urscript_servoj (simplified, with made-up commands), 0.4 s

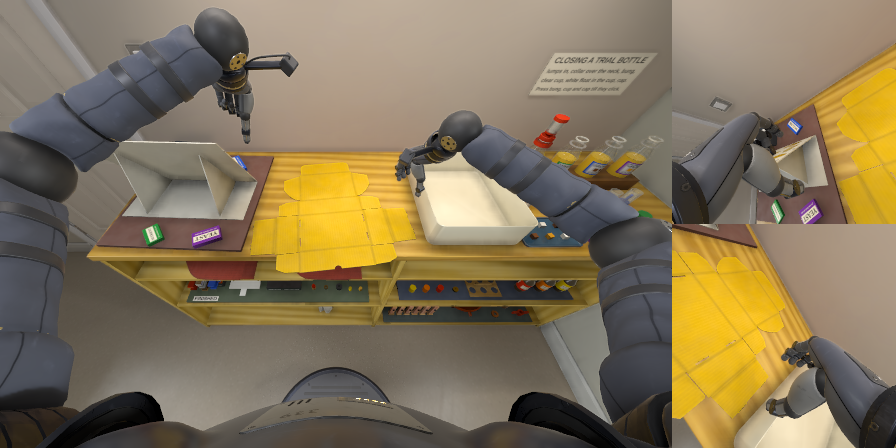R joints 69 44 -65 95 57 -74 21, 613 -206 1021, -4 -15 -99, 91 39 -9, 67, tips 15 9 125, 21 90 126, 4 92 125, -12 94 122, -27 95 107. L joints 93 34 -76 86 51 -96 56, 655 216 1168, -1 19 -98, -97 -25 -4, 52, tips 15 -1 125, 15 -93 125, 6 -43 74, -10 -40 66, -21 -39 60. Torso joints 753. Base. Head 0 52. Camera 126 -1 1458, 62 0 -78, 0 -100 0
right: servoj([1.1969, 0.7631, -1.1279, 1.6597, 1.0027, -1.2943, 0.3733])
right: rq_move(78)
right: set_thumb([0.015, 0.009, 0.125])
right: set_index([0.021, 0.090, 0.126])
right: set_middle([0.004, 0.092, 0.125])
right: set_ring([-0.012, 0.094, 0.122])
right: set_little([-0.027, 0.095, 0.107])
left: servoj([1.6193, 0.5912, -1.3233, 1.4994, 0.8918, -1.6693, 0.9735])
left: rq_move(118)
left: set_thumb([0.015, -0.001, 0.125])
left: set_index([0.015, -0.093, 0.125])
left: set_middle([0.006, -0.043, 0.074])
left: set_ring([-0.010, -0.040, 0.066])
left: set_little([-0.021, -0.039, 0.060])
set_torso([0.753])
set_base([0.000, 0.000, 0.0000])
set_head([0.0003, 0.9017])

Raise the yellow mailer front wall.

right: servoj([1.1289, 0.7049, -1.1700, 1.5262, 0.9550, -1.1529, 0.3030])
right: rq_move(47)
right: set_thumb([0.015, 0.000, 0.124])
right: set_index([0.021, 0.093, 0.125])
right: set_middle([0.004, 0.094, 0.125])
right: set_ring([-0.013, 0.095, 0.122])
left: servoj([1.4432, 0.6920, -1.3358, 1.6615, 0.9125, -1.4605, 0.8895])
left: rq_move(114)
left: set_thumb([0.015, -0.001, 0.124])
left: set_middle([0.006, -0.043, 0.075])
set_torso([0.756])
set_base([0.000, 0.000, 0.0005])
set_head([0.0017, 0.9011])
